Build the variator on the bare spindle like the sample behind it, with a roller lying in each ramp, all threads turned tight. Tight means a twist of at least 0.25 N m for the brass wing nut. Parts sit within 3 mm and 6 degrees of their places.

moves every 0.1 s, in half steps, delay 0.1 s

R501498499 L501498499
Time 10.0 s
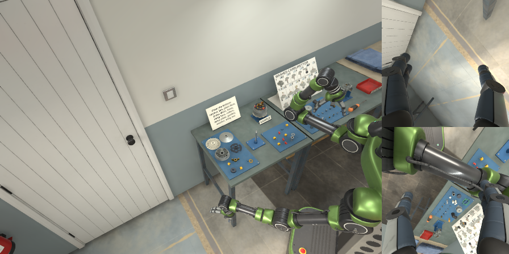C545 R663756496500600500410500543126t500425646i512574647m488574647e629780527 L492912421457588520580548463126t500575645i512426647m488426647e579841379

R501496499 L501496499
R503492497e497496497 L501490499e496488502
R503482497e497486497 L501482499e496480502
R503472497e497476497 L501472499e496468502
R503464497e497468497 L501464499e496460502
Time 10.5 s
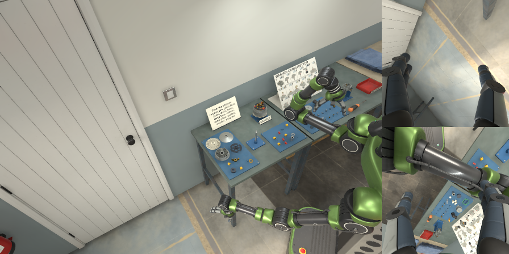C545 R663754496500600500409500542126t500425646i512574647m488574647e629778528 L492910421457588520580548463126t500575645i512426647m488426647e579838379

R501456499e497460497 L501454499e497454500
R501448499e496452496 L501446499e499452501
R500442497e494446497 L501440499e499452501
R501444496e496448496 L501444499e499450501
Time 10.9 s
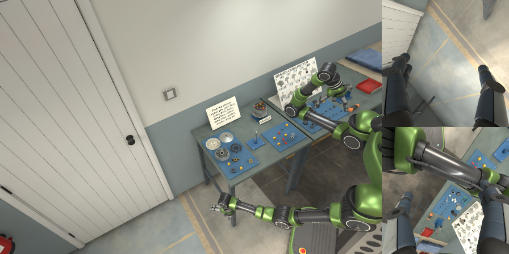C545 R663746496500600500409500542126t500425646i512574647m488574647e629769528 L492901421457588520580548463126t500575645i512426647m488426647e580831379

R503446497e497450497 L501448499e497448500
R503450497e497454497 L501450499e496448502
R501454499e497458497 L501452499e496448502
R501454499e497458497 L501452499e496448502
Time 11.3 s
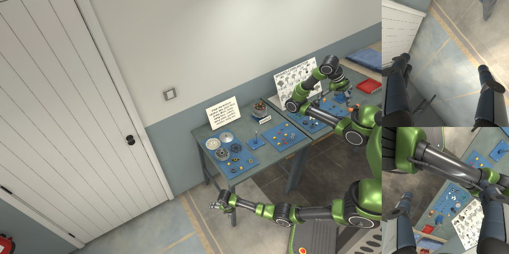C545 R663736496500600500409500542126t500425646i512574647m488574647e629759528 L492892421457588520580548463126t500575645i512426647m488426647e580822379

R501450499e497454497 L501450499e497448500
R503450497e497454497 L501450499e497448500
R503452497e497456497 L501452499e497448500
R503454497e496458496 L503454497e496448502
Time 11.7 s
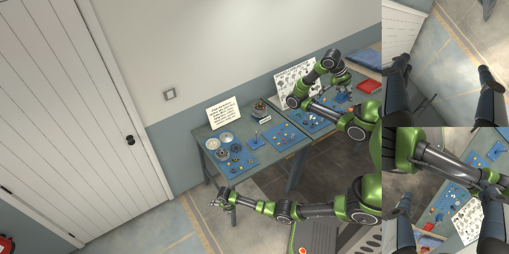C545 R663728496500600500409500542126t500425646i512574647m488574647e629751528 L492883421457588520580548463126t500575645i512426647m488426647e580813379

R503450497e496454496 L501450499e496448502
R501450496e496454496 L501448499e496448502
R501450496e496454496 L501450499e496448502
R501452499e497458497 L501452499e496448502
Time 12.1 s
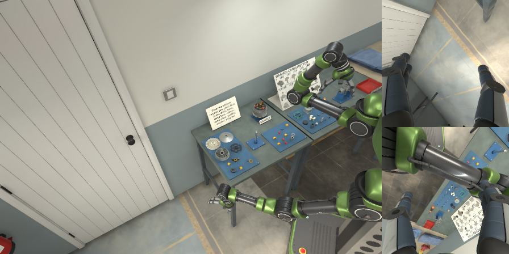C545 R663719496500600500409500542126t500425646i512574647m488574647e629742528 L492874421457588520580548463126t500575645i512426647m488426647e580805379

R501452499e497458497 L501452499e496448502
R501454499e497458497 L501452499e496448502
R503454497e496458496 L501452499e496448502
R503450497e497454497 L503450497e497448500
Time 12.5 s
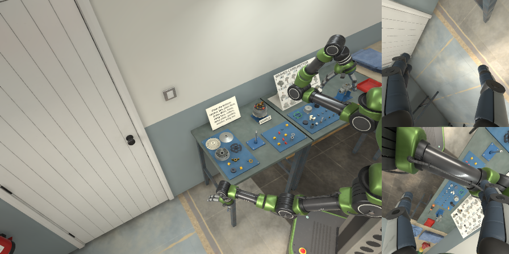C545 R663711496500600500409500542126t500425646i512574647m488574647e629734528 L492866421457588520580548463126t500575645i512426647m488426647e580796379

R503448497e497452497 L503446497e497448500
R503448497e497454497 L503448497e496446502
R503450497e496456496 L501450499e496444502
R501448496e496452496 L501448499e496444502
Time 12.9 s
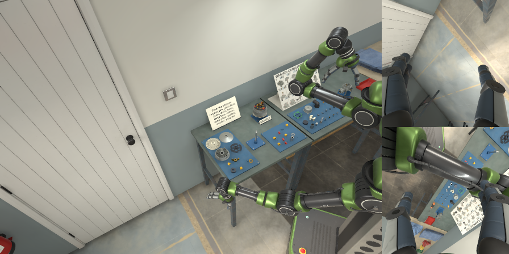C545 R663702496500600500409500542126t500425646i512574647m488574647e629725528 L492857421457588520580548463126t500575645i512426647m488426647e580787379

R500448497e496454496 L501448499e496444502
R501448496e496452496 L501448499e496444502
R503450497e497454497 L501450499e496444502
R503450497e497454497 L501448499e496446502
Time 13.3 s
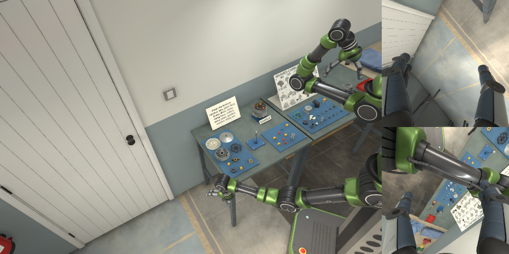C545 R663692496500600500409500542126t500425646i512574647m488574647e629715528 L492848421457588520580548463126t500575645i512426647m488426647e580778379

R503450497e497456497 L501450499e496448502
R503452497e497456497 L503450497e496450502
R503454497e497458497 L503452497e496448502
R501458499e497464497 L501458499e495444503
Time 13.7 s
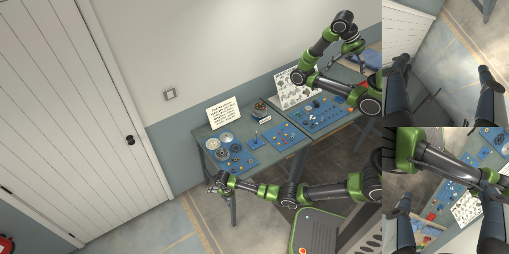C545 R663684496500600500409500543126t500425646i512574647m488574647e629707528 L492839421457588520580548463126t500575645i512426647m488426647e580770379

R501466499e496472496 L501466499e493448502
R503476497e496480496 L501476499e495462503
R501486496 L501484499e496478502
hold
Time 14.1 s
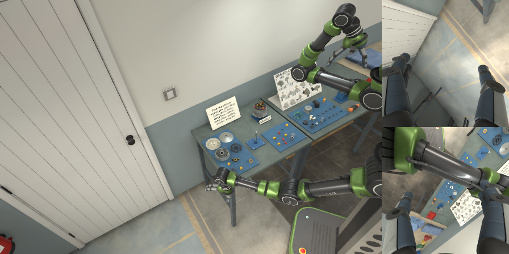C545 R663678496500600500409500542126t500425646i512574647m488574647e629702528 L492834421457588520580548463126t500575645i512426647m488426647e579763379

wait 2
L503498497
L503498497
hold
B502503500
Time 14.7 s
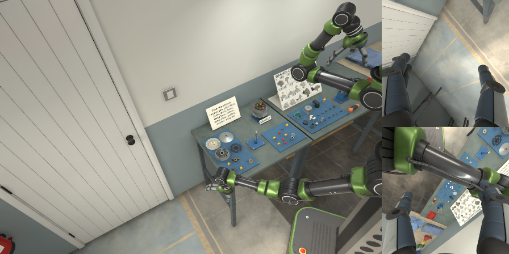C545 R663678496500600500409500542126t500425646i512574647m488574647e629702527 L492834421457588520580548463126t500575645i512426647m488426647e580763379

B508509500
B516519500
B524528500
B530536500
